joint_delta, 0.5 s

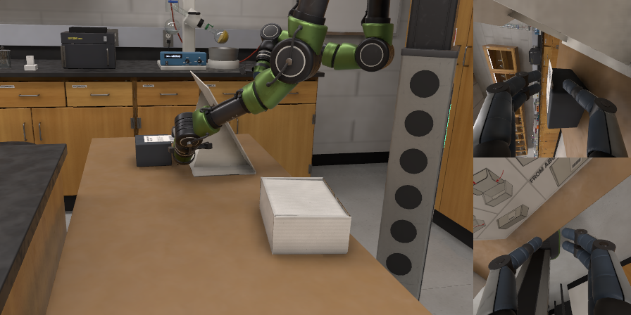R joints 2 -10 112 41 -101 92, 401 -162 171, 4 0 -100, 6 -100 0, 30, tips 0 -24 145, 12 23 147, -12 23 147. L joints 3 6 55 53 -44 -87, 576 74 77, 64 -76 -10, -7 8 -99, 33, tips 0 26 145, 12 -25 146, -12 -25 146. Torso joints 756. Base. Camera -189 1275 464, 40 -87 -29, -90 -43 3

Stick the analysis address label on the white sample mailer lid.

R500500500500500500499t500500500i500500500m500500500 L451546439510542520485t500493500i500507500m500507500 B500500500
